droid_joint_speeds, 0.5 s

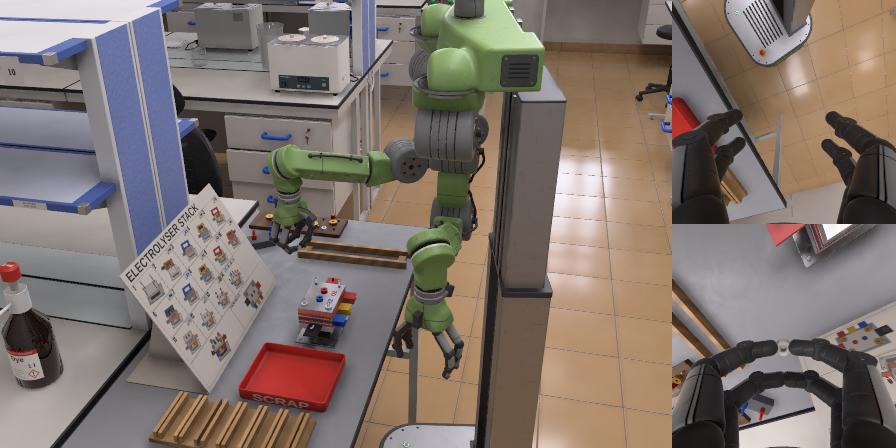R joints -19 -27 80 50 43 -132 16, 446 -95 131, 1 -9 -100, 63 77 -7, 10, tips 18 -13 130, 18 13 130, -18 6 127, -18 -7 128. L joints 78 -56 42 126 59 -147 -52, 113 347 131, 0 0 -100, -83 56 0, 93, tips 18 54 147, 18 -54 147, -18 -55 146, -18 55 147. Torso joints 832. Base. Camera 180 1517 1076, 8 -88 -48, -100 -8 -4

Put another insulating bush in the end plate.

[-0.44, 0.05, -0.07, 0.01, 0.07, 0.10, -0.32, 1.00, 0.000, 0.000, 0.000, 0.000, 0.000, 0.000, 0.000, 0.000, 0.000, 0.000, 0.000, 0.000, 0.00, 0.00, 0.00, 0.00, 0.00, 0.00, 0.00, 0.26, 0.000, 0.000, 0.000, 0.000, 0.000, 0.000, 0.000, 0.000, 0.000, 0.000, 0.000, 0.000, 0.000, 0.000, 0.000, 0.000]
